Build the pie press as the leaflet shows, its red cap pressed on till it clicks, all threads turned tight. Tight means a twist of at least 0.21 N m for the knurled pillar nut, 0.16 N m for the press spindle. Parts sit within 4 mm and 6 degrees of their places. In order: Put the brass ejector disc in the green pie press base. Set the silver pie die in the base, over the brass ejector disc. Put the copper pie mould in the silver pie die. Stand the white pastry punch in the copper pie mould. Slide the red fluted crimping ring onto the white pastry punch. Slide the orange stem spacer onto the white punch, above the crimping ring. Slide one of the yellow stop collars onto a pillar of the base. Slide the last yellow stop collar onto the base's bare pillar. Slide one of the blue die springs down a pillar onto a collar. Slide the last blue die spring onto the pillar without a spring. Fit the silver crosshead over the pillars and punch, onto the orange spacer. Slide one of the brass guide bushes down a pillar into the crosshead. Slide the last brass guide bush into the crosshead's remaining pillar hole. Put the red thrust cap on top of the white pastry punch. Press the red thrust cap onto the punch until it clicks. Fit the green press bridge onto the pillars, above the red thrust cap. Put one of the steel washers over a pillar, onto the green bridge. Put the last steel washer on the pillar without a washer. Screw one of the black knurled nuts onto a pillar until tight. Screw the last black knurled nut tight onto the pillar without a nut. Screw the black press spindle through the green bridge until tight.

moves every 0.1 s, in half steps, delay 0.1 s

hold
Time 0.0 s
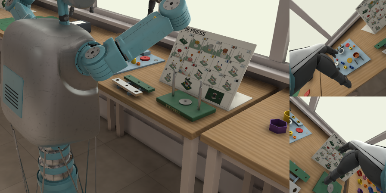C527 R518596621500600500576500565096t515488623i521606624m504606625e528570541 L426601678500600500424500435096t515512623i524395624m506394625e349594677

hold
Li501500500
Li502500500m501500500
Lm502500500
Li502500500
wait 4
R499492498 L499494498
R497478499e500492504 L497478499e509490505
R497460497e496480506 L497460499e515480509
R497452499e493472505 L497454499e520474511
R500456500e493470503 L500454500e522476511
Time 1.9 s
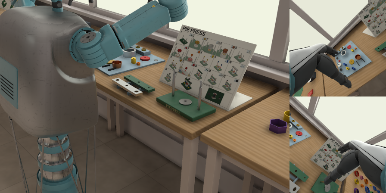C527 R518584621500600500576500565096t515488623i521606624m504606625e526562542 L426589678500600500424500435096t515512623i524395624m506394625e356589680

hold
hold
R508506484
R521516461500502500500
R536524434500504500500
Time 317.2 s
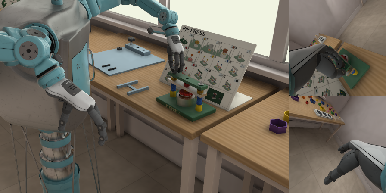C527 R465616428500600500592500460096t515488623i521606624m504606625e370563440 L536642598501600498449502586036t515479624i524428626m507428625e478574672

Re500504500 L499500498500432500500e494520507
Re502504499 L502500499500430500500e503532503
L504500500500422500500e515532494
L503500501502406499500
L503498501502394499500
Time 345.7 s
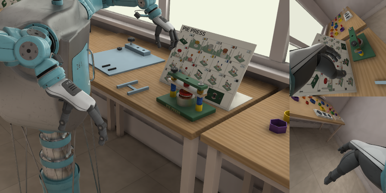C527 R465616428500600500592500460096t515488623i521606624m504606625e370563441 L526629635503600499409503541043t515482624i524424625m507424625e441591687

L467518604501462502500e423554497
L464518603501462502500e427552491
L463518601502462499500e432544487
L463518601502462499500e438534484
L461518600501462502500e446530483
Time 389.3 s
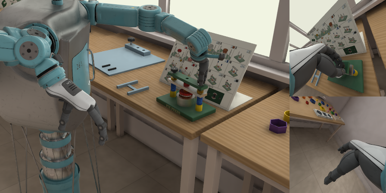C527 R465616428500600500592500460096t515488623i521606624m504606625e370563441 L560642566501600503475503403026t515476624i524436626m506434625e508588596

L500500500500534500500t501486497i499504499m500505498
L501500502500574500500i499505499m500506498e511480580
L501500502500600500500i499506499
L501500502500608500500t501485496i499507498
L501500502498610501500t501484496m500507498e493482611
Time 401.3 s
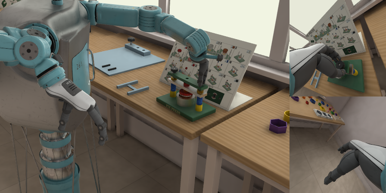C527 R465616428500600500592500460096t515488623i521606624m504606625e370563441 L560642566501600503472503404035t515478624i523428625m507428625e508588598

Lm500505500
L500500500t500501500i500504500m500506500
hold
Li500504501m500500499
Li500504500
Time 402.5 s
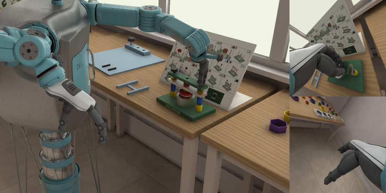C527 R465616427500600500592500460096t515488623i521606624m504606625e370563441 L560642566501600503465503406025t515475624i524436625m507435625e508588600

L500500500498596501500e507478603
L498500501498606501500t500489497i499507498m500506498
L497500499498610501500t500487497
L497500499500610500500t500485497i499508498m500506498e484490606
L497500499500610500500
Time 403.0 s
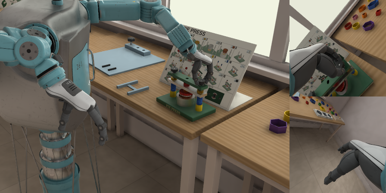C527 R465616428500600500592500460096t515488623i521606624m504606625e370563441 L560642566502600501407502463024t516475624i523436625m506436625e509585622

L498500501499610503500e473496588
L498500501499604503500
L496500502499594503500e481496549
L496502502499588503500e487494531
L498500501498582501500t499488497i499510497m500508497
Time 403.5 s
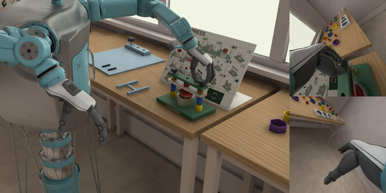C527 R465616428500600500592500460096t515488623i521606624m504606625e370563441 L560642566501600499420501559024t515473624i524435626m506435625e503583643

L499500503498578501500
L501500502499578503500
L501500502501584502500e512558467
L501500502501590502500e518566443
L501500502499590503500
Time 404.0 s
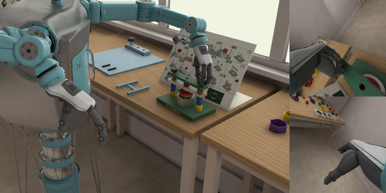C527 R465616427500600500591500460096t515488623i521606624m504606625e370563441 L560642566500600499481501598024t515474624i524435625m507435625e505594638

L501500502499586503500
L501500502501578502500
L499500503500548500500
L499500503500518500500
Lt500492498i499507498m500506498
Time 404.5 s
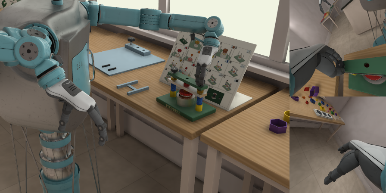C527 R465616427500600500592500460096t515488623i521606624m504606625e370563441 L560642566498600498534503594024t514474624i524435625m506435625e509595619

Lt501490498
L500500500500500500500t501488497i498508498m500508497
Lt501488497
hold
Li499508498
L500500500500500500500
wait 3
Lm499507497
L501500502502496499500t500494499i499504499m500503499
L501500502503488501500t500501500i500499500m500499500
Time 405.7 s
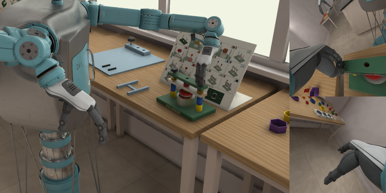C527 R465616427500600500592500460096t515488623i521606624m504606625e370563441 L560642566498600497534503594024t515475624i524436625m507435625e509595619

L501500502503460501500
L501500502502430499500t500502500i500498500m500499500
L499500503499414498500t500502500i500498500m500498500
L498500501497408499500t500504500i500497500m500497500e473488588
L498500501497408499500t500502500i500496500m500497500
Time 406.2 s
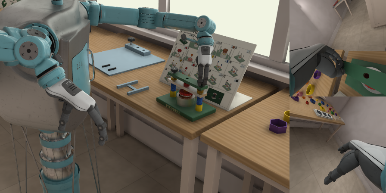C527 R465616428500600500592500460096t515488623i521606624m504606625e370563441 L560642566499600499491501600029t514477624i524433626m507432626e505596635

L500500500497410499500m500498499
L499498498498414501500e491486521
L497500497498412501500t501500500i500498500m500499500
L499500498500408500500
L501498497499404498500
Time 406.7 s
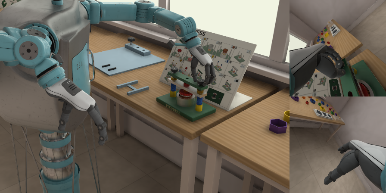C527 R465616428500600500591500460096t515488623i521606624m504606625e370563441 L559643566500600499422501563035t514479624i524429626m507429625e502592644

L503498497499396498500
L504500498499390498500i500501500m499500500e527498422
L504500498502388499500
L502498499502388499500
L499500498502388499500
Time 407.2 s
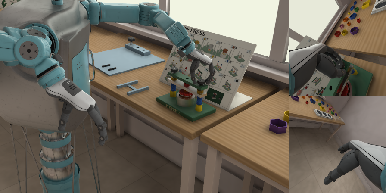C527 R465616428500600500591500460096t515488623i521606624m504606625e370563441 L560642566502600500406502465035t515479624i524428626m506428625e509593623

L499502498501390502500e506494387
L497504499501392502500e500468383
L500500500502404499500e491462393
L500496500502442499500
L500498500500478500500
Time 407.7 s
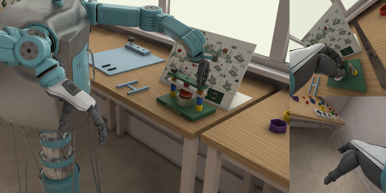C527 R465616427500600500591500460096t515488623i521606624m504606625e370563441 L560642566501600503471503404035t515479624i524429626m506428625e508588597

hold
hold
Lt500497500i500505500m500503500
Lt500495500i500507500m500505500
Lm500505500
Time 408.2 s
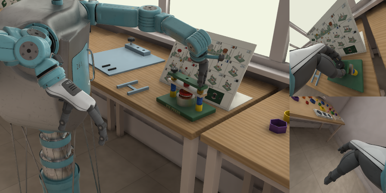C527 R465616427500600500592500460096t515488623i521606624m504606625e370563441 L560642566501600503475503403034t515478624i524429626m506429625e508588596

Lt500496500i500507499m500505500
Lt500501500i500502499m500505500
Lm500505500
Lt501491498i499505498m500503498
Lt502477494i498512497m500508496
Lt503472491i498514496m500510495
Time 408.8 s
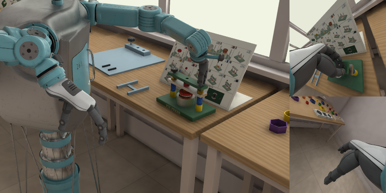C527 R465616428500600500592500460096t515488623i521606624m504606625e370563441 L560642566501600503475503403024t515475624i524436625m506435625e508588596

Lt503474492
L500500500500510500500i497514496m499511496
L500500500500546500500
L500500500500582500500e510478589
L500500500498602501500t503474491i498516495m500512495
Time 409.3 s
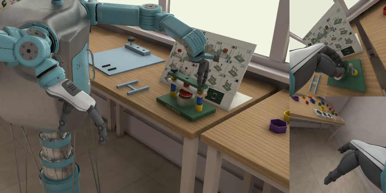C527 R465616427500600500592500460096t515488623i521606624m504606625e370563441 L560642566502600502447503415022t515473624i524436626m505436625e509586606

L498500501499608503500t504470489i498517494m500513494
L498500501501608502500t504467487i497519493m500514493e490484608
L498500501500604500500t504465486m500515493
L497500499498590501500i496519493e481492581
L497500499498572501500t504466486
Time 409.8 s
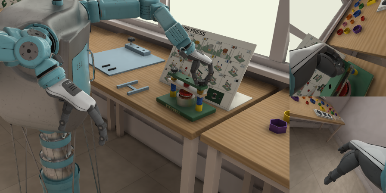C527 R465616428500600500591500460096t515488623i521606624m504606625e370563441 L560642566503600500400503492022t515473624i524436626m506436625e507583632

L497500499499562503500
L497500499501562502500
L497500499499562503500
L497500499498560501500e487498531
L497500499498560501500t502467486i497521492
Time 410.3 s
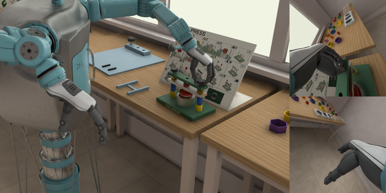C527 R465616428500600500592500460096t515488623i521606624m504606625e370562441 L560642566502600499412502547022t517472624i524435626m506436625e503583642

L497500499501562502500
L497500499501562502500
L497500499499562503500
L496500500499562503500
L495500498501562502500t498468487i497523492
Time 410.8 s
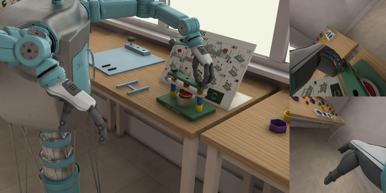C527 R465616427500600500592500460096t515488623i521606624m504606625e370563441 L560642566501600498445502583021t520472624i523434626m506437625e503585644

L495498498501564502500
L493498499501562502500t495468487m500513494
L493498499499548503500
L493500499500532504500t492468487i498524491
L491498499502526504500
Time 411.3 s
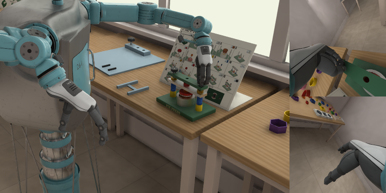C527 R465616427500600500591500460096t515488623i521606624m504606625e370563441 L561642566501600497489503599021t522471624i523433626m505438624e505592637

L491498499502524504500t490469487
L491500499501524502500
L491498499501524502500
L491498499502524504500t488469486
L491498499502524504500
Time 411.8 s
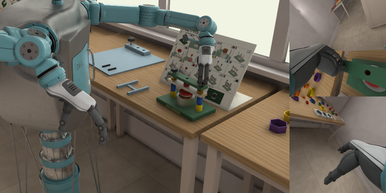C527 R465616427500600500591500460096t515488623i521606624m504606625e370563441 L561643566500600498507502600020t522471624i524434626m505438624e507593632

L498498501499494498500
Lt487469486
hold
hold
L498498501501502502500
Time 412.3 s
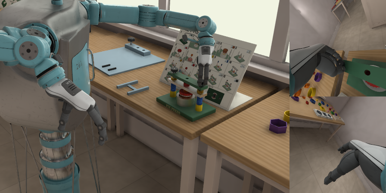C527 R465616427500600500592500460096t515488623i521606624m504606625e370563441 L561643566501600497505502600020t519471624i525433626m505438625e506594632

Lt495483494i498513496m501507497
Lt500498500i500501500m500501500
Lt500501500i500499500m500499500
Lt499502500i499499500m500499500
L497500499t499502500i499499500m500498500
Lt499503500i499499500m500498500
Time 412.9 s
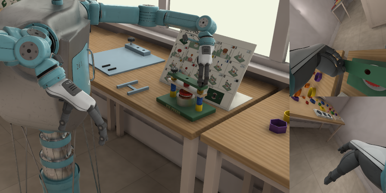C527 R465616427500600500592500460096t515488623i521606624m504606625e370563441 L561642567502600498506502600025t519473624i525430627m505436625e507593632

Lt498507500i499494499m500491500
Lt497507500i499493498m501489499
Li499496498m502489499
Lt498503500i500500499m501496500
L500500500501482502500m501500500
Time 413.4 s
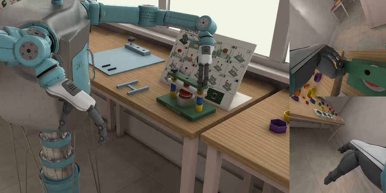C527 R465616428500600500592500460096t515488623i521606624m504606625e370563441 L560642566501600498506502600041t517480624i524424625m506424625e507593631

L500498500503446501500i500501501m500502501e485480549
L501496502502420499500t499500500
L498496501499416498500e482454552
L497498499498418501500
L497494497498428501500
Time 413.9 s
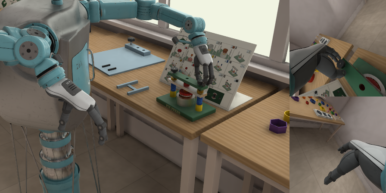C527 R465616428500600500592500460096t515488623i521606624m504606625e370563441 L561642567502600500447501585041t515481624i524425626m506425626e503585643

L499482498498456501500
L500474500
L501472502
L502476499
L502486499
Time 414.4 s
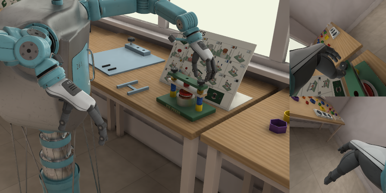C527 R465616428500600500592500460096t515488623i521606624m504606625e370563441 L560637566502600500431502573041t515481624i524425626m506425626e502580644

L500496500
hold
hold
L500488500
L500478500
L500480500
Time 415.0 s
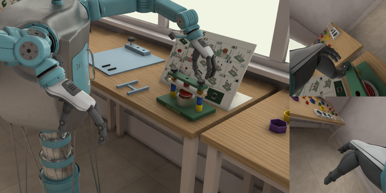C527 R465616428500600500592500460096t515488623i521606624m504606625e370563441 L560634566502600500431501573041t515481624i524425626m506425626e502579644

L500492500
hold
hold
B497503500
B488512501
B478521502
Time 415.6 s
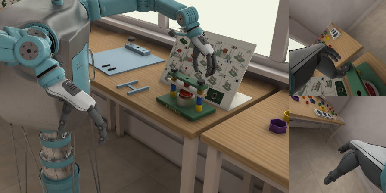C527 R465616428500600500592500460096t515488623i521606624m504606625e370563441 L560632567501600500431501573041t515481624i524425626m506425626e502578644

B474526503
B478522503
B488512502
hold
hold
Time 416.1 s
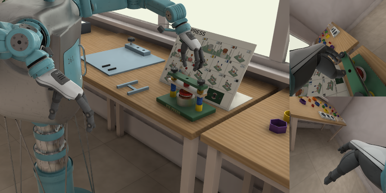C527 R456616441500600500592500461096t515488623i521606624m504606625e361563453 L550632581502600499431502572041t515481624i524425626m506425626e492578657

hold
hold
hold
hold
L500480500t500502501i500499500m500498500
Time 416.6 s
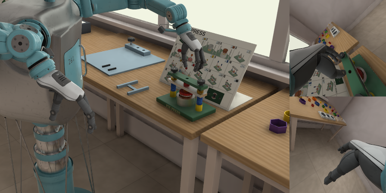C527 R457616440500600500592500460096t515488623i521606624m504606625e362563452 L551632579502600500431501572041t515481624i524425626m506425626e492578656

L498456505t500507501i500493500m500493500
L492440523500496500500t500508500i500492500m500492500
L485438543500490500500
L474450569500482500500
L468468591500478500500e449482572
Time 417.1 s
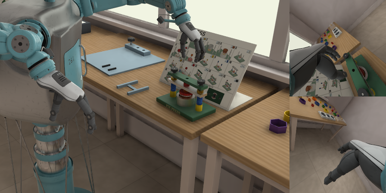C527 R457616440500600500592500460096t515488623i521606624m504606625e362563452 L549621584502600500428502570055t515488625i524418626m506418626e489574660

L462486604501474502500e439494579
L461500606501472502500e434506576
L462510608500470500500e428512572
L462514608500470500500
L462514608501470502500
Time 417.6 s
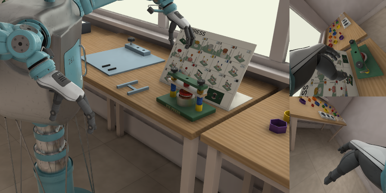C527 R457616440500600500592500461096t515488623i521606624m504606625e362563452 L540618610502600500414502551057t515489624i524417626m506417626e473573680

L462514608501468502500
L461514606501466502500
L461516606501466502500
L461516606500466500500
L462514608500466500500
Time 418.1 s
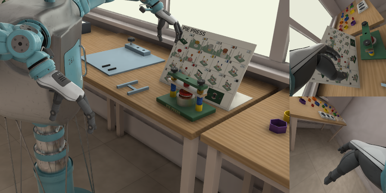C527 R457616440500600500592500460096t515488623i521606624m504606625e361563452 L529622642502600500402502520057t515489624i524417626m506417626e448582696

L462512608500466500500
L462514608501464502500
L461516606501464502500
L461514606501464502500e432526504
L462514608502464499500e437526500
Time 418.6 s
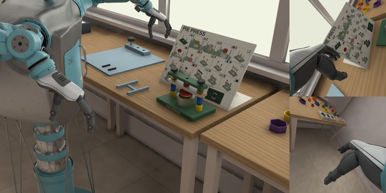C527 R457616440500600500592500460096t515488623i521606624m504606625e361563452 L520626668501600500400501491057t515489624i524417626m506417626e431587700

L464514607502464499500e445524497
L462514608500466500500
L462514608500466500500
L462514608501464502500
L463514606503464501500e472512494
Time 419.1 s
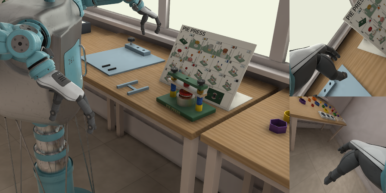C527 R456616440500600500592500460096t515488623i521606624m504606625e361563452 L509630699501600500410501457057t515489624i524417626m506417626e414593699

L461514606502466499500e474516493
L462514608500466500500
L462514608500466500500
L462514608502468499500
L462514608502468499500e500502500
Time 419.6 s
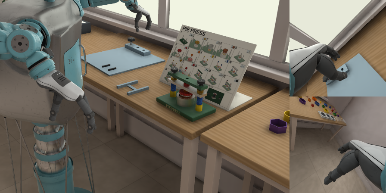C527 R456616440500600500592500460096t515488623i521606624m504606625e361562452 L500633725501600500426501433057t515489624i524417626m506417626e410595698

L462514608502470499500e507502501
L463516606500470500500e514498503
L463520606500472500500e521494504
L464532603503474501500e527498504
L465544596503476501500
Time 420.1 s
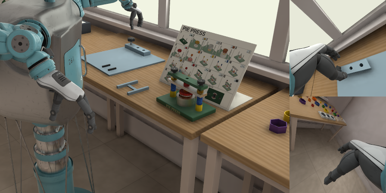C527 R457616440500600500592500460096t515488623i521606624m504606625e361563452 L489638756501600500448501414057t515489624i524417626m506417626e414595699

L473560578502480499500
L482570557502486499500
L490562534502492499500
L497546514
L499524503
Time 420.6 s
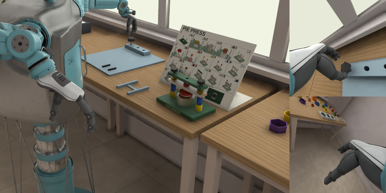C527 R457616440500600500592500460096t515488623i521606624m504606625e361563452 L484652772501600501460501408057t515489624i524417626m506417626e421594699

L500508500
hold
hold
L502514499
L502528499
